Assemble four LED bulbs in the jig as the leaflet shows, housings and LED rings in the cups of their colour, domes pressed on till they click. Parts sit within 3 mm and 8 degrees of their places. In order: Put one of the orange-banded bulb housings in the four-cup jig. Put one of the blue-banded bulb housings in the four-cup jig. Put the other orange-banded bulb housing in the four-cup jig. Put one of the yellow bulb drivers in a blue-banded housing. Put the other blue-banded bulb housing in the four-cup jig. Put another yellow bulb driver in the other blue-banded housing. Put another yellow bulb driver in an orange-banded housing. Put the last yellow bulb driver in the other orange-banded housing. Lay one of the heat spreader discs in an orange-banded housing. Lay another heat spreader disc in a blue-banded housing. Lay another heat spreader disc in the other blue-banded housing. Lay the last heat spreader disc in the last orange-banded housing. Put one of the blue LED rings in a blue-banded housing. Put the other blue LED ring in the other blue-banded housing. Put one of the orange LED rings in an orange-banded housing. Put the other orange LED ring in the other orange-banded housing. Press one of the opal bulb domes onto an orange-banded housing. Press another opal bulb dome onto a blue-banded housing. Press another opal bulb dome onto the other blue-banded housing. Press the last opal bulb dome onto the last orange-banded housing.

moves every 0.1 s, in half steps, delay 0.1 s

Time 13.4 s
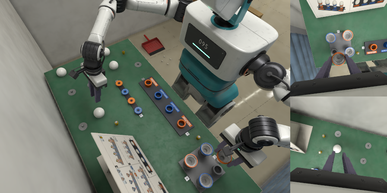C558 R441676357484598488437500578030e467605438 L572671293500600499445501584053e640625276

L445500589e371548464
L444508590e376520475
L445514589e383500486
L445518589e387488494
L446524587e395478501
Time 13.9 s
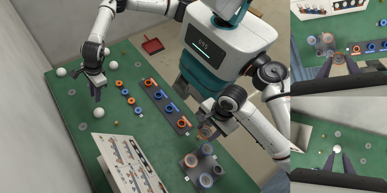C558 R441676357484598488437500578030e467605438 L557672317501600498445502584053e604631270

L448528585e398470510
L455532573e414478516
L466534557e436500518
L477532535e462516514
L488528518e487520506
